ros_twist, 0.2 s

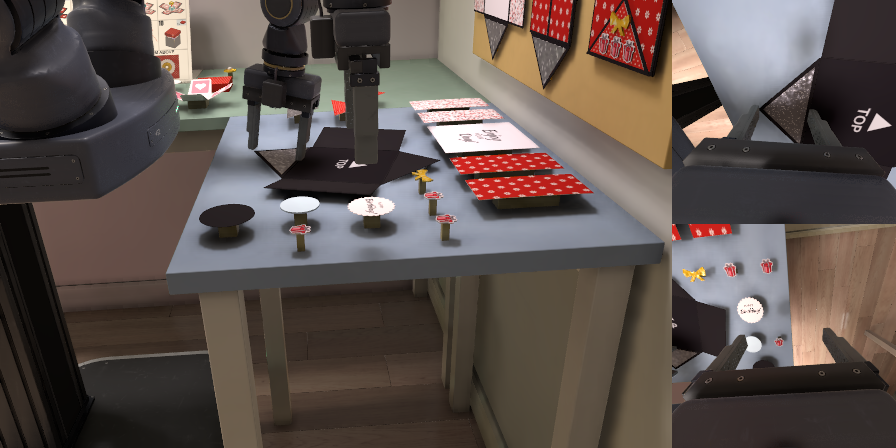R 450 -344 141, 0 0 -100, 0 -100 0, 110. L 343 -8 25, -17 6 -98, 93 -31 -18, 71. Camera 399 -920 313, 3 90 -43, 100 -6 -4

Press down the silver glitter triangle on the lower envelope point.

right_twist: {linear: {x: 0.000, y: 0.000, z: 0.000}, angular: {x: 0.00, y: 0.00, z: 0.00}}
right_gripper: {position: 0.110}
left_twist: {linear: {x: -0.012, y: -0.080, z: 0.007}, angular: {x: -0.13, y: -0.41, z: 0.00}}
left_gripper: {position: 0.031}
